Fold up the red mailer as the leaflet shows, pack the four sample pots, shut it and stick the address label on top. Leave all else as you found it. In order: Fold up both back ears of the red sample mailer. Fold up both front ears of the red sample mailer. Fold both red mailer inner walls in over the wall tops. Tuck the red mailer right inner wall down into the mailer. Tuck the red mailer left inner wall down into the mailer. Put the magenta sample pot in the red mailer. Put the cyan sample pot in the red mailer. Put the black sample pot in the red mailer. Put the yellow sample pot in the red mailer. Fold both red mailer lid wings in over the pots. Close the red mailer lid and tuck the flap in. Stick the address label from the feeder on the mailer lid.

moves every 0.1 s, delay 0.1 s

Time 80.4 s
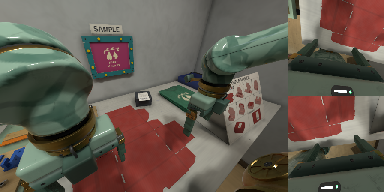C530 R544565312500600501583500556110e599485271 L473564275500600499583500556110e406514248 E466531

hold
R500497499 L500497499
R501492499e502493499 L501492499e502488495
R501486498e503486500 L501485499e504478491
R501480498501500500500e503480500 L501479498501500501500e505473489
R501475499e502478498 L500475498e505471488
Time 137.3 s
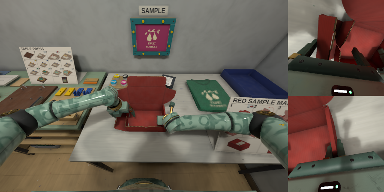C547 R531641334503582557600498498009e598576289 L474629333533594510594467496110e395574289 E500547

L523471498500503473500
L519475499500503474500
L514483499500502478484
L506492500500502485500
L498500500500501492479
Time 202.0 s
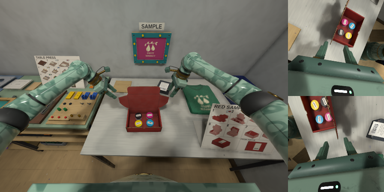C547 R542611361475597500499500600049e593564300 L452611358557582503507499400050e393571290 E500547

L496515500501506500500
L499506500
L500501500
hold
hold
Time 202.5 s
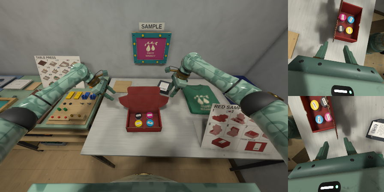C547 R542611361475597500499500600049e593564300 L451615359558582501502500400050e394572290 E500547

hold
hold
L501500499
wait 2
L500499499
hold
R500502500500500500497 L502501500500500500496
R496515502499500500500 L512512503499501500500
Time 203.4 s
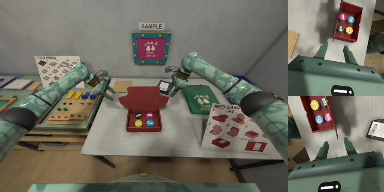C547 R542611361475597500499500600049e593564300 L451615359557582501502500400048e395573290 E500547

R492528504497501500490 L522524505499501500490
R492530503 L521526504
R494525501500500500482 L516521501500500501482
R496515499 L510512499
R498507499 L504506499500500500500
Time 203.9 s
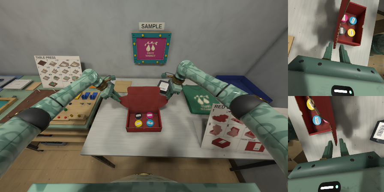C547 R538624362475597497500503600018e586570300 L460626360557582499501498400018e403577293 E500547

hold
hold
R500500499500500500482 L500499500500500500482
hold
hold
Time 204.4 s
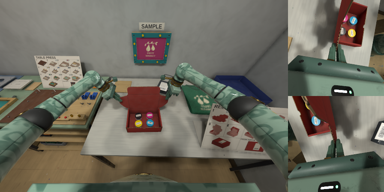C547 R538625363475597498500502600002e586570300 L461627361557582499501498400002e404578293 E500547

hold
R500500495501508499500 L501500495501492500500
R499500490502517499500 L502500490503483500500
R497500484503528500500 L503501483504473500500
R495500480504537501500 L506502478505464500500
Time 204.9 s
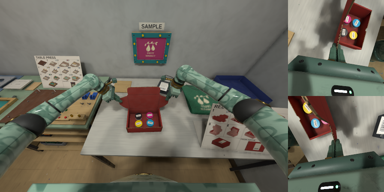C547 R538625359476597507524498597002e593572296 L461627357555582516525502403002e395580285 E500547

R492501478504542502500 L510503475506459499500
R490502478504543503500 L514504475506458497500e493522471
R488504480506543504500 L517506478508459496500e511535474
R486505481507541505500 L520506481509461495500e528544475
R484505483507539507500e490518495 L521507484510462493500e542548475
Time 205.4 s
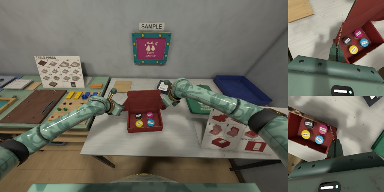C547 R532627347491592538590492542002e600576290 L468629344523572565591507459002e394595269 E500547

R483505486507537508500 L521507487510464492500
R482506488508535509500 L521507489510466492500
R484508489511530509500 L519509489512471492500
R489515485519517507500 L513516486520483494500e520515475
R495522481527504503500 L507523482528497498500e491504478
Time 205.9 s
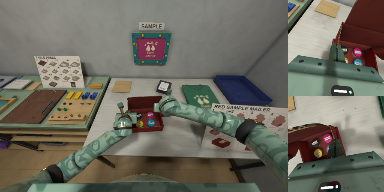C547 R526632342503580560600503491002e592589284 L474634339492553585599497511002e418614254 E500547

R498526480531497498500 L502527481531505502500e484500482
R499525484529495496514 L502527484529507504500e492500489
R498516490518496497500 L504518490517506503500e499500496
L505508495
hold
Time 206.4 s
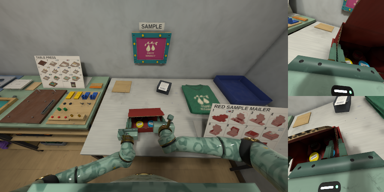C547 R526641335501550587600503497017e594597274 L475643334496515599600498505002e415614248 E500547

R499499498 L501503498499502500500
R500493487500499499500
R505485478499497497500e512497494
R525481484494491493500e535475499 L501502499
R542480496489483490503e554450503
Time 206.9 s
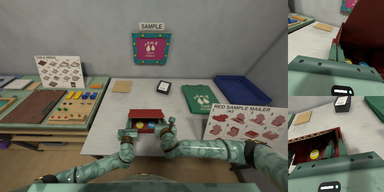C547 R530636329498554584600498504016e602593273 L475643333498514599600497502002e414614249 E500547

R531482505485474487500e549438510
R510483509482467486503e531438517
R498482511481464485500e517442521
R495481510481463485500e507446523
R496481509481463486500e497450525
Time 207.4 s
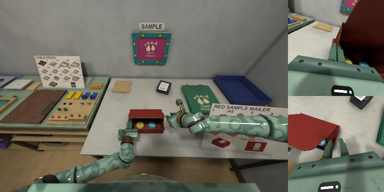C547 R537627333474580554578484561022e616563281 L475643333498515599600497502002e414614249 E500547

R497480510481464486505
R497480510481464486500
R496479510481463486511
R488478510481464487500
R477480509482467488524
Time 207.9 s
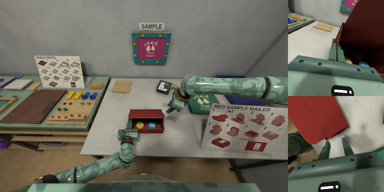C547 R534616338478597504519501598038e603544297 L475643333498515599600497502002e414614249 E500547

R455488507489479492500
R437496505496491496518
R436500503
R443500503500500500500
R466500502
